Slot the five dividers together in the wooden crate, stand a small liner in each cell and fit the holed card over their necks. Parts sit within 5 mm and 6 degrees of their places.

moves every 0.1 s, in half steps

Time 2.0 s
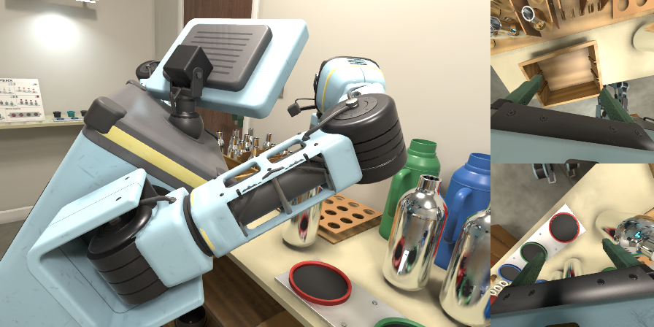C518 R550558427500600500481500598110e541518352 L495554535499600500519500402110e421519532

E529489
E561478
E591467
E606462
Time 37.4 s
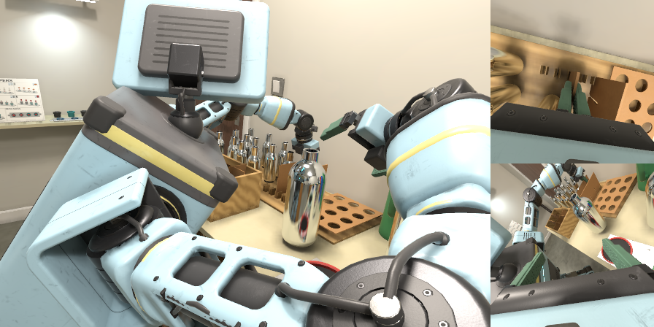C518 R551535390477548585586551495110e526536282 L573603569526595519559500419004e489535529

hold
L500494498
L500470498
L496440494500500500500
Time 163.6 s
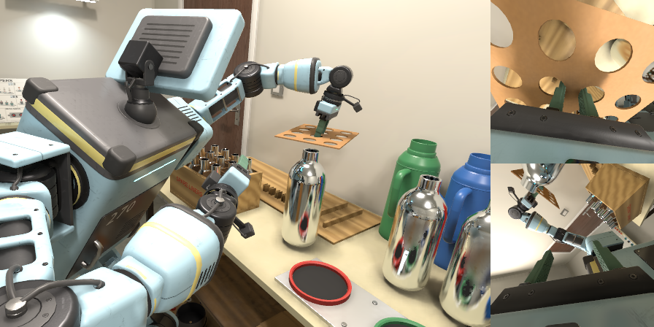C518 R497561426512493599440579513072e454563303 L564558520481598510454500411024e503514536

R490520537514502540500 L392450519499454503500
R490518537513502541496 L390454520499454503500
R491518534512500539500 L392462519499456503500
R492516532512500535496 L397468519499460503500e426514557
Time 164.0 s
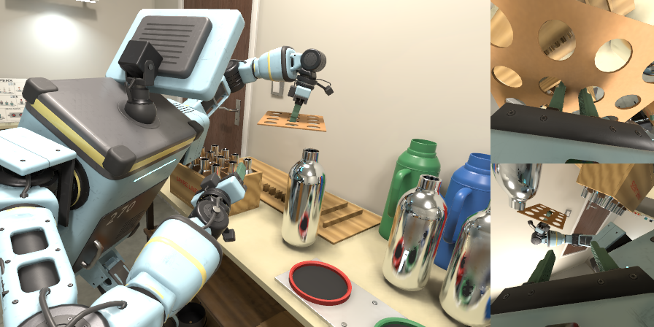C518 R495565433515488598421558520068e459574308 L543549524479598504482500402024e486514552

R493516529511502533500 L398474518499462503500e421508547
R493516529511502533500 L400482517499464503500e414502539
R494514526509500529500 L410488514501466502500e418500530
R495508516505500518500 L447494508501480502500e452500517
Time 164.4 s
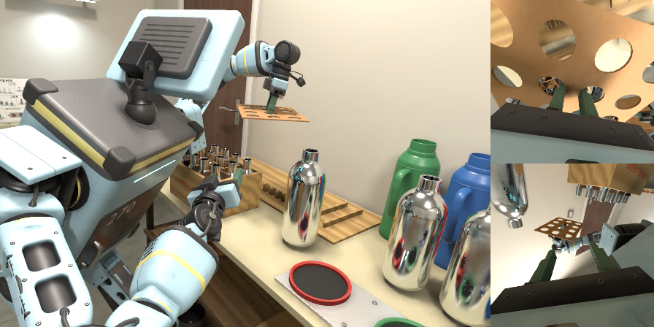C518 R493568440520484597409534524064e461586313 L521544528479598498511500401024e468515561

L485500501e486498503
hold
hold
R498504513505500513496 L458504507500486500500e456502512
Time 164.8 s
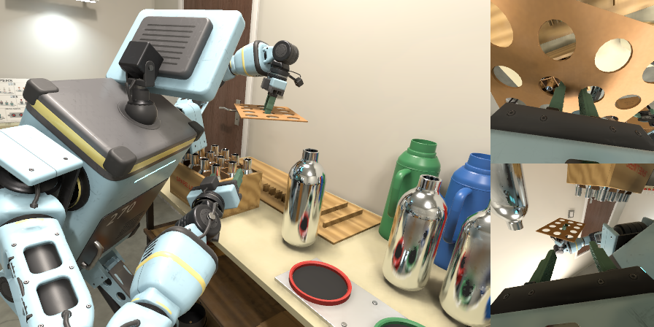C518 R493568440520484597408532525062e461588314 L519544528477597497513500401024e466515561

R494512523508500528500 L419508514500472500500e406492514
R489514531509498534497 L402518516499468498500e372476498
R488514533510498536500 L396534517500464500500e360482489
R492516536510500540496 L398552516501462502500e366510492
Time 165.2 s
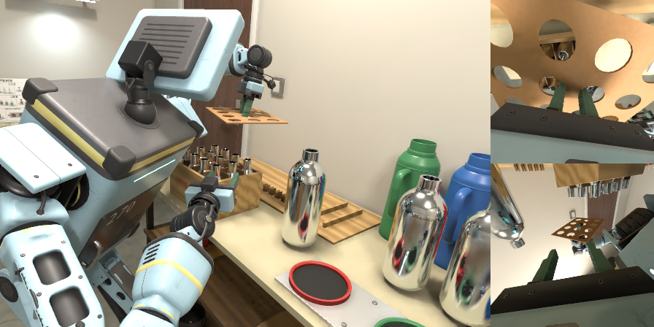C518 R491572447524483596403505525053e461599321 L497550532480598492539500408024e441512562

R491516539511500542500 L404572515498462501500e379532494
R491516539511498542496 L414588514498462501500e394552500
R489516538511498542500 L429600511501466502500e419586518
R488516538509498543496 L449600507501474502500e443584517
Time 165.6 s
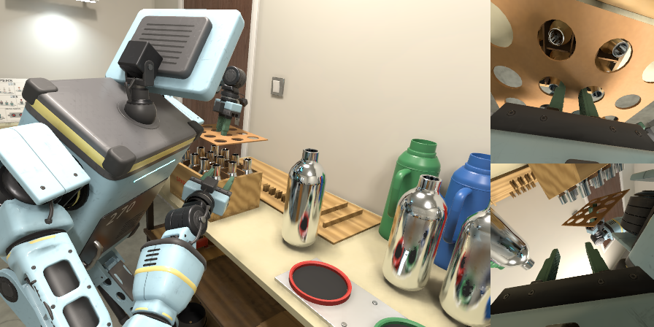C518 R489575456528484595407472523045e458614334 L480571534482597486562500421024e417525563

R491514539509498543500 L473586505e465552507
R490514537509498543496 L488562502e480524501
R488512536509498543500 L496534500502500499500e491510500
R487510539508498541497 L498514501
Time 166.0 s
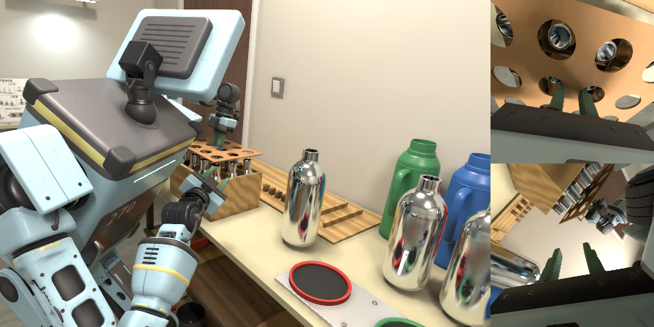C518 R486578465531487594421442518038e453625348 L477582534483597486564500423024e412532564

R485510540508496541500
R486510537509496543496
R486508537509496543500
R486506537506496542496
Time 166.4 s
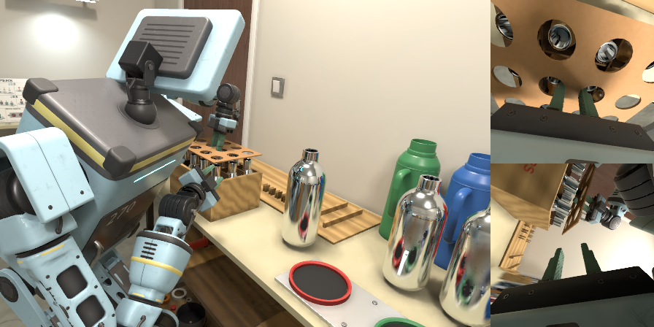C518 R483580473532491594443419511030e446633363 L477582535483597486564500423024e412533564

R486506537506496540500
R488502524505496527500
R494500510
R500500500501500502500
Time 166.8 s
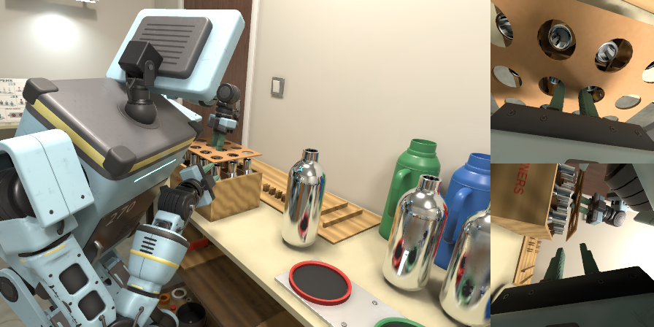C518 R481580477531493595457410508030e442635373 L477582535483597486564500423024e412533564

hold
hold
L502500499
R504500498 L504500498 B498500500
R508500498 L508500498 B496500500
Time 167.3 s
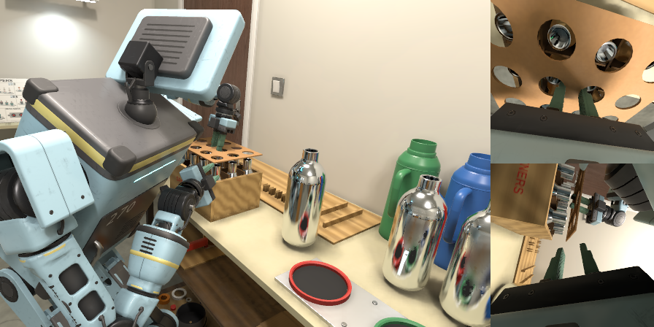C518 R481580477531493595457410508030e442635373 L477582534483597486564500423024e412532564

R510500497 L510500497 B494500500
R513500495 L513500495 B492500500
R520500494 L520500494 B490500500
R521500493 L521498493 B489500500
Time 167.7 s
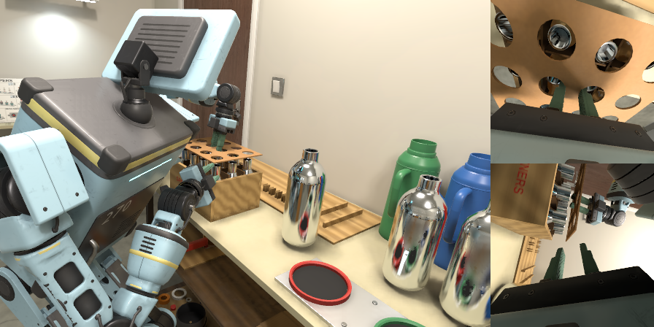C518 R481580477531493595457410508030e441634372 L477582534483597486564500423024e413531567

R523500492 L523498492 B488500500
R525500491 L525500491 B487500500
R529500491 L528500492 B485500500
R529500491 L529500491 B484500500
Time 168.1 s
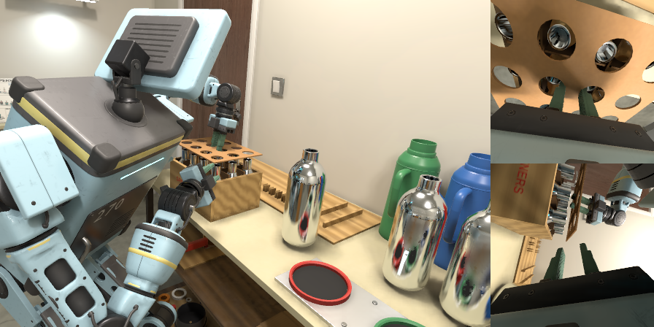C518 R481580477531493595457410508030e439632371 L477582534483597486564500423024e415530571

R528500492 L529500491e539506513 B484500500
R527500490 L528500489 B485500500
R531500490 L531500490 B485500500
R529500491 L529500491 B485500500
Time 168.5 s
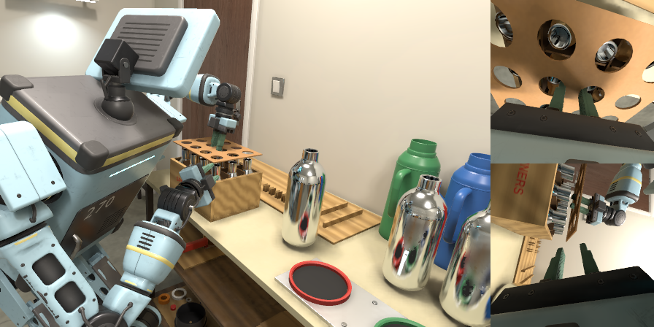C518 R481580477531493595457410508030e437629369 L477582534483597486564500423024e417531575

R525500491 L525500491 B486500500
R523500492 L523500492 B487500500
R523500492 L523500492 B489500500
R520500494 L520500494 B490500500
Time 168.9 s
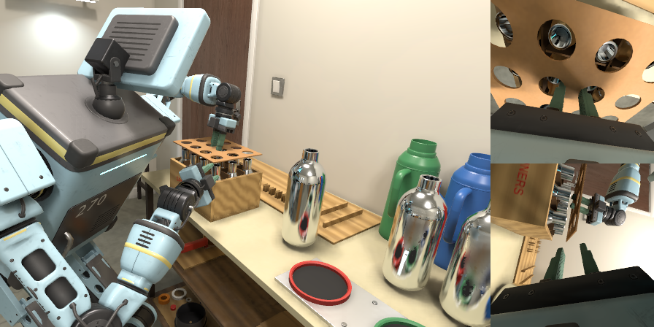C518 R481580477531493595457410508030e435627368 L477582535483597486564500423024e418531578

R515498494 L515500494 B492500500
R512500496 L512500496 B494500500
R508500498 L508500498 B496500500
R505502497
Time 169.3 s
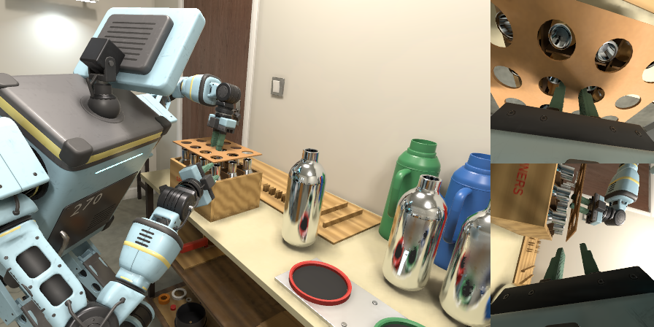C518 R481580478531493595457410508030e434625368 L477582535483597486564500423024e418532579

R502500499
hold
hold
L500500500
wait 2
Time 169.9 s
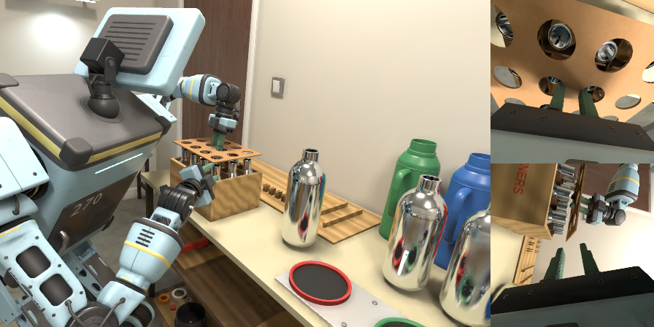C518 R481580477531493595457410508030e434625368 L477582535483597486564500423024e419532579

R494500510502498512500
R491498521504496525500
R488498524504496529500
R488500524504496529500
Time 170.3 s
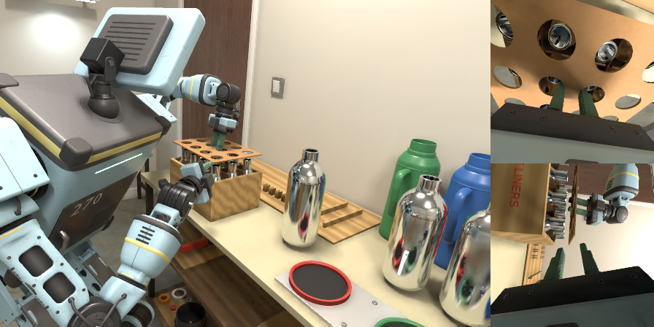C518 R479580481530496595470405505030e433627374 L477582535483597486564500423024e419532579

R488498524504496529500
R488498524504496529500
R487498523504496529500
R488500520503496528500
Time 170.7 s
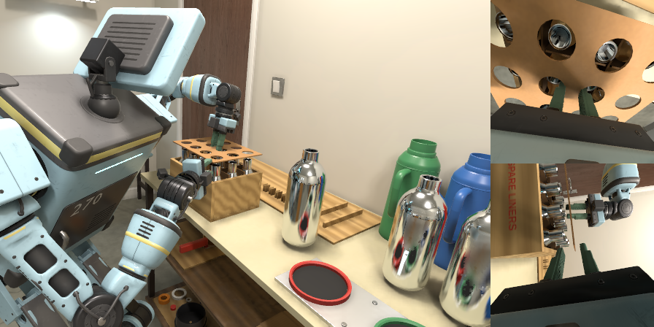C518 R477580486528499596492400501030e430629383 L477582535483597486564500423024e419532579

R493500513502498517500
R498500505
hold
R498500501500500500500
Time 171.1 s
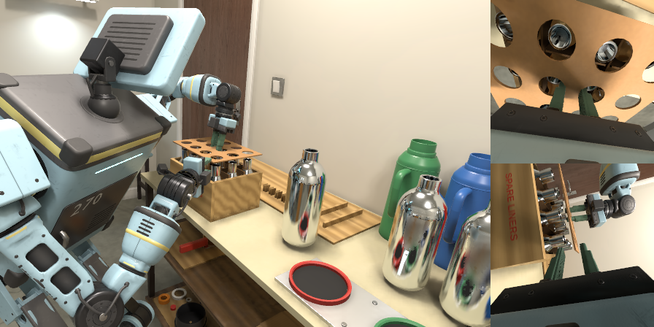C518 R476579488527500596500400500030e429629386 L477582535483597486564500423024e419532579

hold
hold
R505494522
R507490544
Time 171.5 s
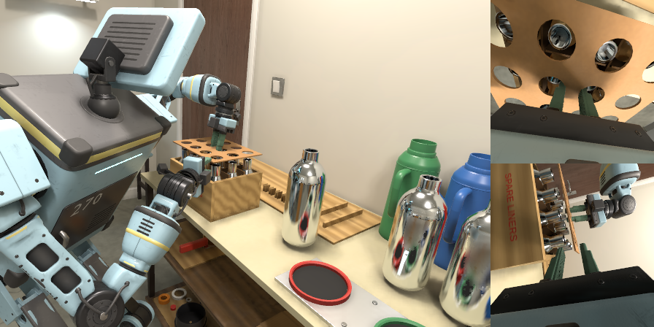C518 R476579490527500596500400500030e430629387 L477582534483597486564500423024e419532579

R508492548
R507498539
R505500522
hold
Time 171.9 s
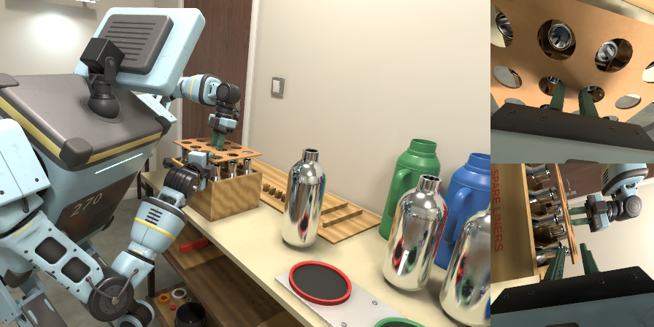C518 R477578498527500596500400500030e431627394 L477582535483597486564500423024e419532579

R500500500
R500500500499500503470
hold
R500500500500500500500
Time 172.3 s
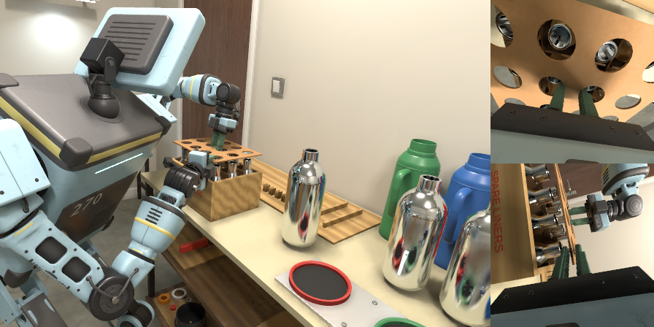C518 R477578498527501596501400500013e431627395 L477582535483597486564500423024e419532579

hold
hold
hold
L500500500500500500520
hold
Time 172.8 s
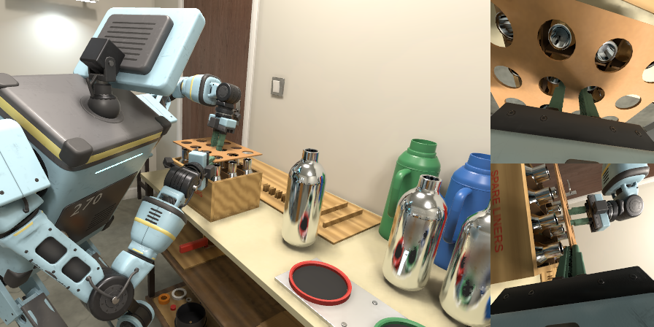C518 R477578498527501596501400500003e431627395 L477582535483598486564500423032e419532579

hold
hold
L500498500
R502504499 L500488500
